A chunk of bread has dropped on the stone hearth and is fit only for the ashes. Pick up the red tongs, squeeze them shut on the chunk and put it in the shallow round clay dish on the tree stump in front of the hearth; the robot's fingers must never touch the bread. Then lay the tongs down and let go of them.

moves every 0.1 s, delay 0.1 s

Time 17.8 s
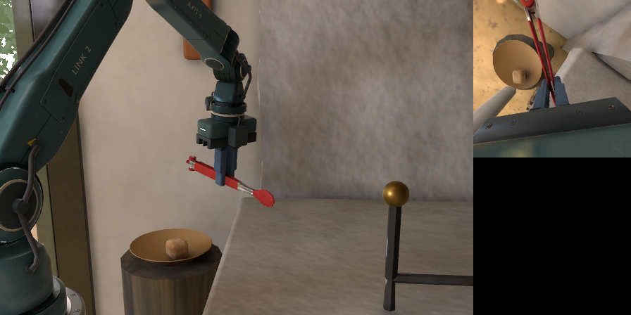C514 R492579506494600507578501562011

R557501475499495498500
R559502478499497498500
R560503480499497498500
R560504482
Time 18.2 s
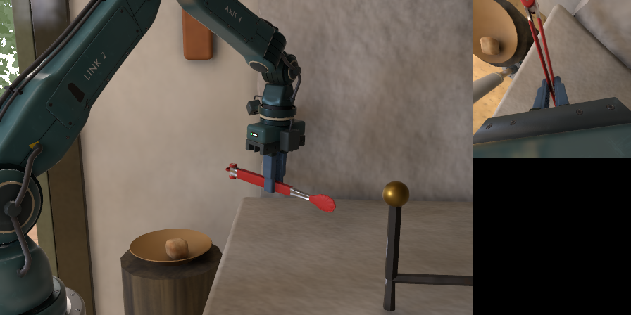C514 R516579495496600505574499567011

R560505484499500499500
R560506485499502499500
R557506485499502499500
R551507486499503499500
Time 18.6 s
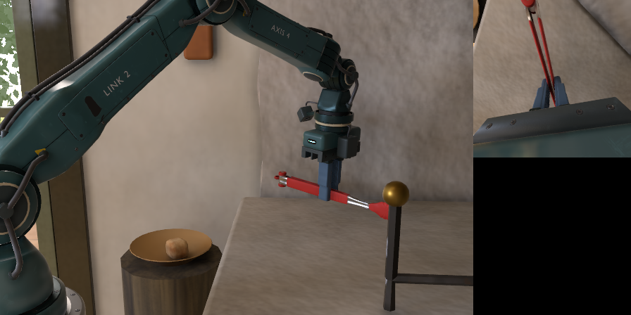C514 R541582488497600504574500567011

R545509488499504499500
R535512490499504499500
R525514492499503500500
R514515496
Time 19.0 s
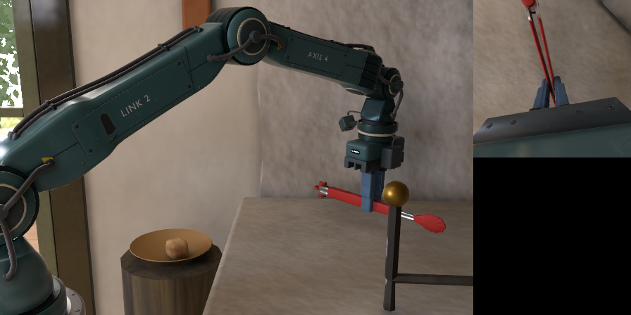C514 R557586483498600503577500563011

R505514498
R501508500
R500503500
hold
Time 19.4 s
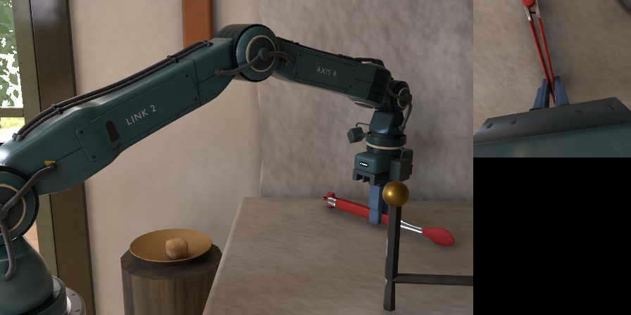C514 R560590483497600502578501563011

hold
R500500500500500500540
R500500500500500500540
R500500500500500500540
R500500500500500500540
R500499500500500500540
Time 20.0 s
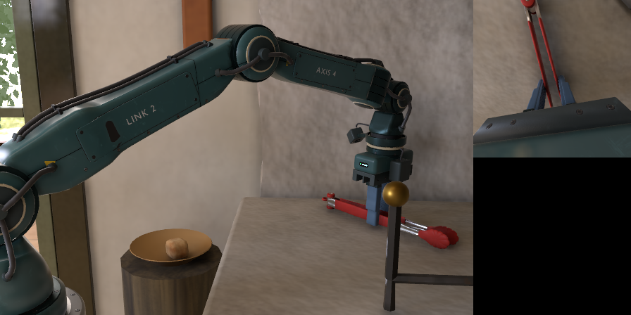C514 R560591483497600502578501563036

R500499500500500500528
hold
hold
R500499500
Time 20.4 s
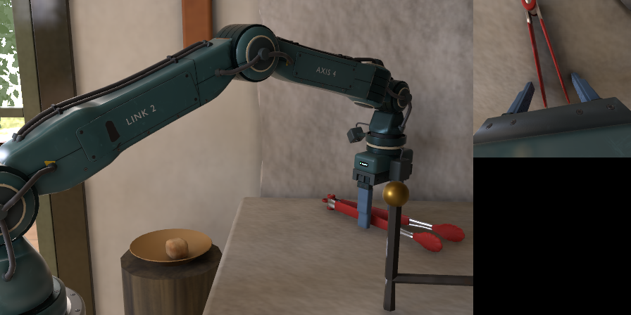C514 R560590483497600502578501563075

R500489500
R499477499
R496466497
R492463493
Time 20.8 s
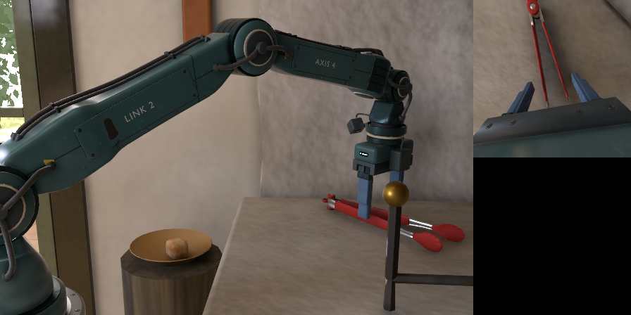C514 R559584483497600502578501563075

R487465490
R483471487
R482479488
R484485489
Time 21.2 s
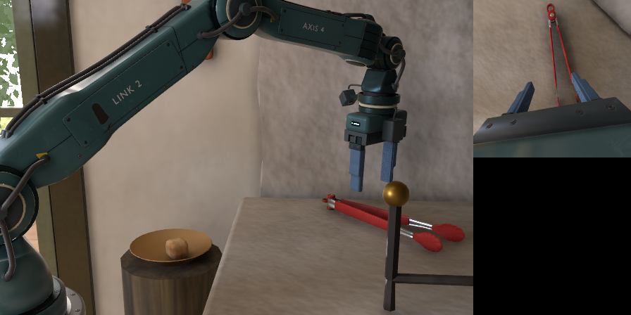C514 R554571478498600502578500563075

R490492494
hold
R500500500
hold
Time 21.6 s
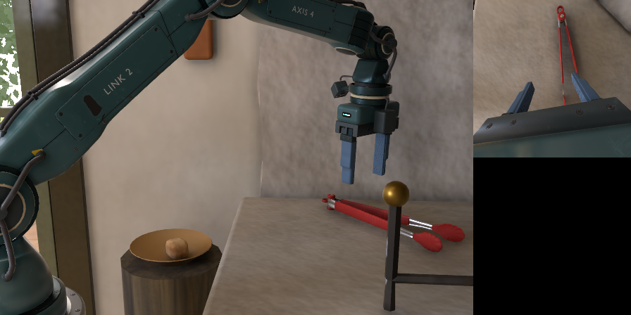C514 R550568476497600502578501563075

hold
hold
hold
hold
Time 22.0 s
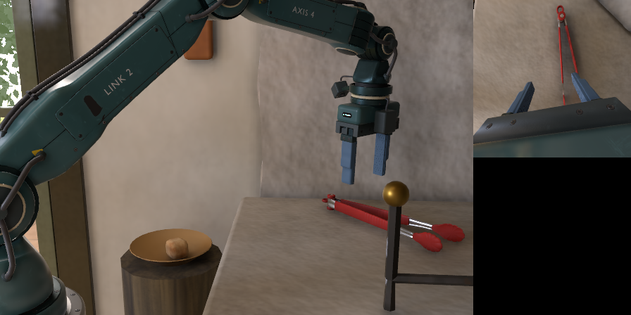C514 R551568476497600502578501563075

hold
hold
hold
hold
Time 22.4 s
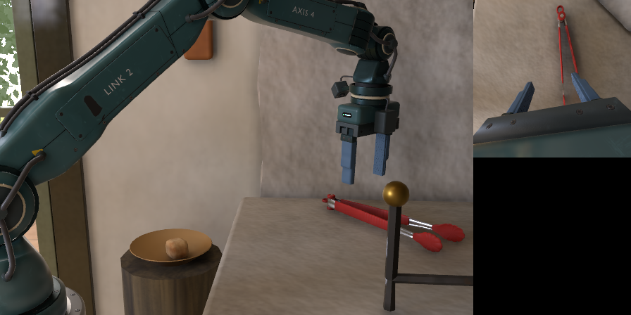C514 R551568476497600502578501563075

done
